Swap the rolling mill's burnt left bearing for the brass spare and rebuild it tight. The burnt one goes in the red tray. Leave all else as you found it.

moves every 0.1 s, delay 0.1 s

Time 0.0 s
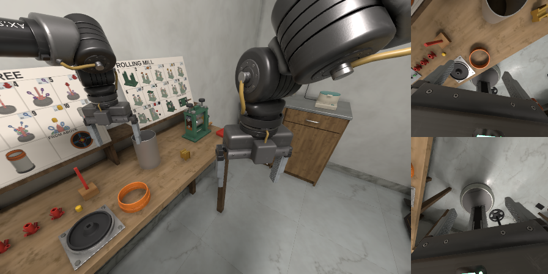C531 R522567312500600500600500510110e581478284 L430571355500600500600500510110e409498295

hold
L500498497
L501495493
L501490486
L502485478
L503480471e489482476
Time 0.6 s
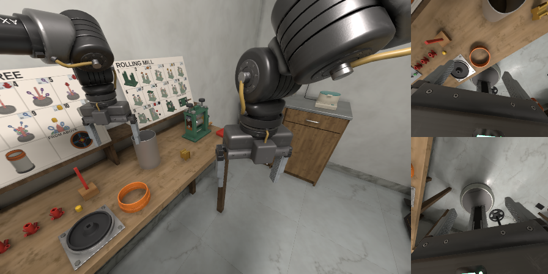C531 R522567312500600500600500510110e581478284 L430570353500600500600500510110e407497293

L504478466e491478470
L503477466e492479470
L503479468e492484474
L502483475
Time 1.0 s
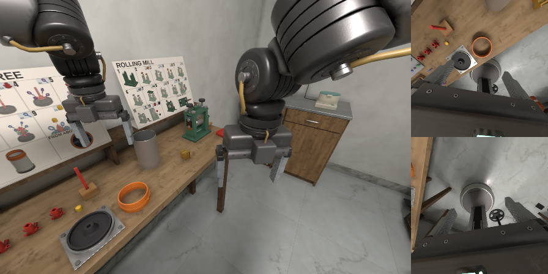C531 R522567312500600500600500510110e581478285 L432562341500600500600500510110e403490283

L502488482
L501493490
hold
hold
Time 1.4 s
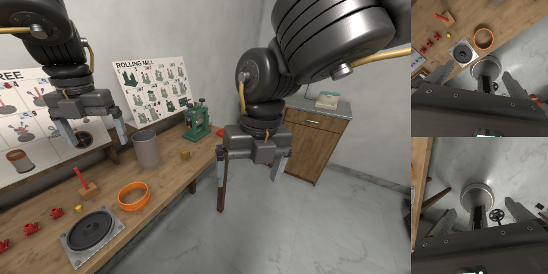C531 R522567312500600500600500510110e581478284 L432556333500600500600500510110e401486277

L500500500
hold
B500500499
B500500491
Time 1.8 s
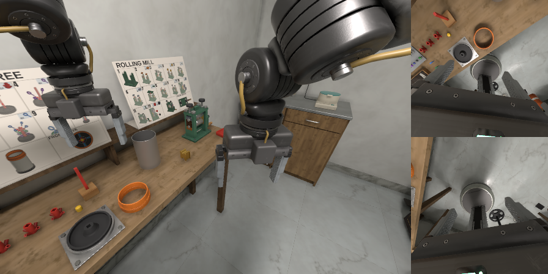C531 R522567312500600500600500510110e581478284 L432557333500600500600500510110e401486277

B500500478
L502500501 B500500462
R502500500 B500500449
R503500500 B500500438
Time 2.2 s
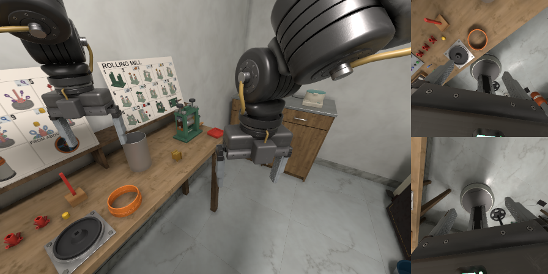C531 R522567312500600500600500510110e581478284 L433557333500600500600500510110e401486277

B500500431
L501500500 B500500426
B500500424
B500500425
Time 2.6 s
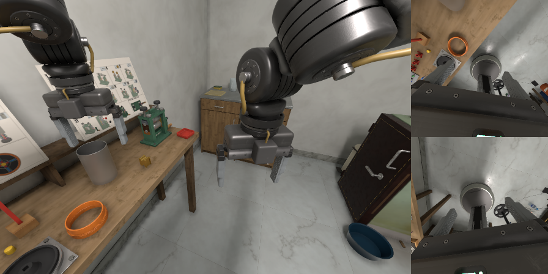C531 R522567312500600500600500510110e579478287 L433557333500600500600500510110e400486274

B500500431
B500500440
L499499499 B500500451
B500500463
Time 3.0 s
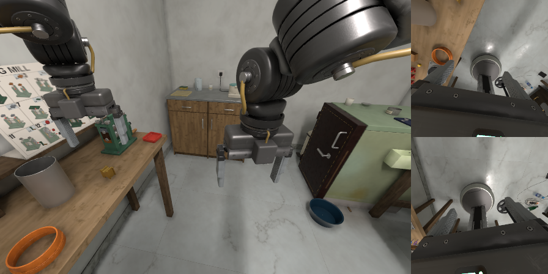C531 R522567312500600500600500510110e579478286 L433557333500600500600500510110e400486275

L498500499 B500500478
R499500500 B501500493
R498500500 L498500499 B506500500
B514500501
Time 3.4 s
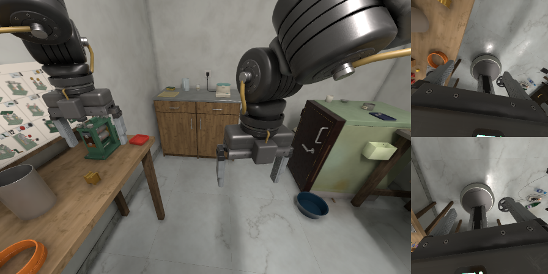C531 R522567312500600500600500510110e581478284 L432556333500600500600500510110e401486277

B524500501
R500501503 B533500501
B540500500
B547500500
